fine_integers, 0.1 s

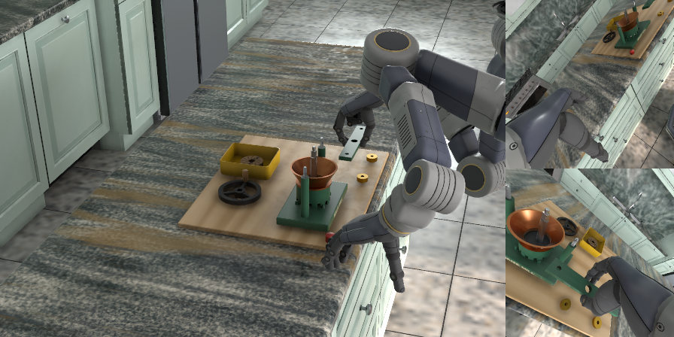R 409 -365 999, 0 0 -100, 98 -19 0, 24, tips 15 28 124, 23 67 125, 7 67 125, -10 41 56, -22 41 52. L 369 290 1084, 0 0 -100, -82 57 0, 96, tips 15 12 123, 21 -105 124, 4 -106 125, -13 -107 122, -28 -104 102. Base. Camera 384 1392 1865, 14 -87 -47, -99 -14 -3
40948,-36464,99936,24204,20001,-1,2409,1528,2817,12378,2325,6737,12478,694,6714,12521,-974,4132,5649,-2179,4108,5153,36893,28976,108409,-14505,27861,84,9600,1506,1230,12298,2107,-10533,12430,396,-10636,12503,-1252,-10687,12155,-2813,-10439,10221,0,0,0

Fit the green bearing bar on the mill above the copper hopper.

42865,-33318,103652,24149,20096,-4,928,1787,5594,11354,2161,5340,12063,598,5207,11929,-977,4237,5584,-2162,4158,5106,36866,28984,108413,-14502,27856,65,9600,1509,1205,12307,2108,-10568,12423,399,-10640,12499,-1252,-10687,12155,-2813,-10438,10221,4,-5,-4
